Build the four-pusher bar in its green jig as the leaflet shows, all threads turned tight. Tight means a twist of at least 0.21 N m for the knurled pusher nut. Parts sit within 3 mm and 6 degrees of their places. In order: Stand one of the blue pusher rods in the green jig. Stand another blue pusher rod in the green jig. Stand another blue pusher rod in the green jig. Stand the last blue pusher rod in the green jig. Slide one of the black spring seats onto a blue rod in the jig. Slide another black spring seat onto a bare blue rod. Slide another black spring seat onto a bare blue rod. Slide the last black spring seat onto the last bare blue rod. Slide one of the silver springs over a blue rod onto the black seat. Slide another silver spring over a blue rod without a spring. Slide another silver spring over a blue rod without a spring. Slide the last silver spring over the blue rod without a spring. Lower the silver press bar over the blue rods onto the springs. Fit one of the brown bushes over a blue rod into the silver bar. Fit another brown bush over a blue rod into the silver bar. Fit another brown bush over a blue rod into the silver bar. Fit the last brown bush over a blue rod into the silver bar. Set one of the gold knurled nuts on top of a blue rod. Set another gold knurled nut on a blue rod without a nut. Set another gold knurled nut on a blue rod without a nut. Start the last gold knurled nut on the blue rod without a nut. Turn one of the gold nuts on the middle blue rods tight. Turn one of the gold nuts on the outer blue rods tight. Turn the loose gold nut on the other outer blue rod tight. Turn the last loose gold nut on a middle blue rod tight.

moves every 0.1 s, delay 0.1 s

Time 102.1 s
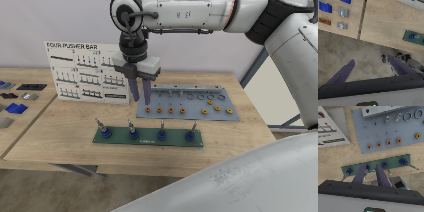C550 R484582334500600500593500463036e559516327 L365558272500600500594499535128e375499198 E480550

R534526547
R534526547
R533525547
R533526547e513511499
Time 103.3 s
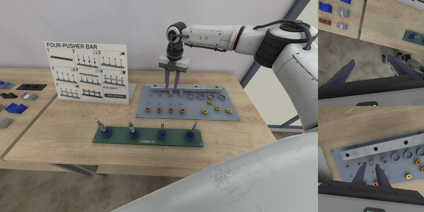C550 R512604374500600500593500463036e571529328 L365558272500600500594500535128e375499198 E480550

R500500500
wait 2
R499513500
R499524500
R500524500
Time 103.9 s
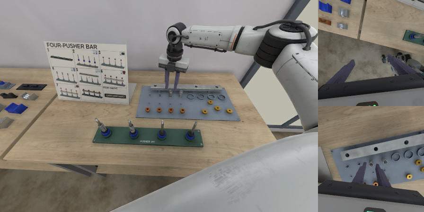C550 R512608374500600500593500463036e570532328 L365558272500600500594500535128e375499198 E480550

R500516500
R500508500
R500503500
hold
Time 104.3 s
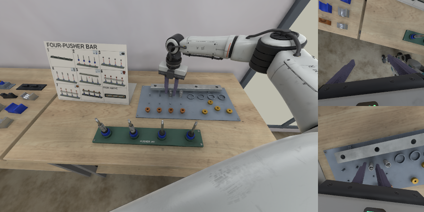C550 R512614374500600500593500463036e570534328 L365558272500600500594500535128e375499198 E480550

hold
R500500500500500500464
hold
hold
hold
